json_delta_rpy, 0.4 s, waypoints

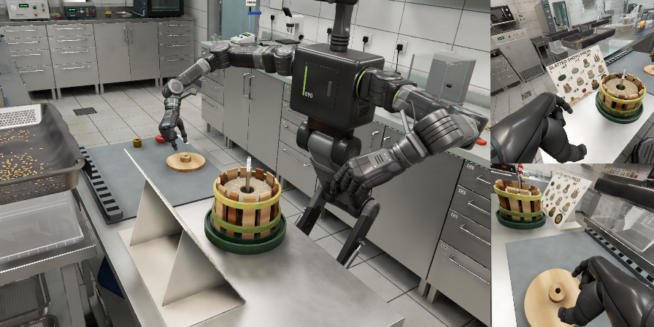R 429 -351 88, -18 32 -93, 87 50 0, 42, tips 15 8 124, 15 86 125, 6 43 74, -10 40 66, -22 40 59. L 480 464 291, -18 -39 -90, -91 42 0, 43, tips 15 -7 124, 15 -87 125, 6 -44 74, -10 -40 66, -22 -39 60. Base. Camera 1188 910 741, -59 -67 -45, -77 64 5

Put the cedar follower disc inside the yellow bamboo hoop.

{"right": {"position": {"x": 0.2, "y": -0.8, "z": -0.6}, "rotation": {"roll": 0.3, "pitch": 0.3, "yaw": -0.3}, "thumb": {"thumb_x": 0.3, "thumb_y": 0.4, "thumb_z": 0.2}, "index": {"index_x": 0.0, "index_y": -0.8, "index_z": 0.2}, "middle": {"middle_x": 0.0, "middle_y": 0.0, "middle_z": 0.1}, "ring": {"ring_x": 0.0, "ring_y": 0.0, "ring_z": -0.4}, "little": {"little_x": 0.2, "little_y": 0.1, "little_z": -1.4}}, "left": {"position": {"x": 0.3, "y": -2.4, "z": 1.0}, "rotation": {"roll": 0.2, "pitch": 0.0, "yaw": 0.0}, "thumb": {"thumb_x": 0.0, "thumb_y": -0.1, "thumb_z": 0.0}, "middle": {"middle_x": 0.0, "middle_y": -0.1, "middle_z": -0.4}, "ring": {"ring_x": -0.1, "ring_y": -0.2, "ring_z": -0.6}, "little": {"little_x": 0.2, "little_y": 0.0, "little_z": 0.1}}, "base": {"forward": 0.3, "left": 28.4, "turn_left": -1.5}}
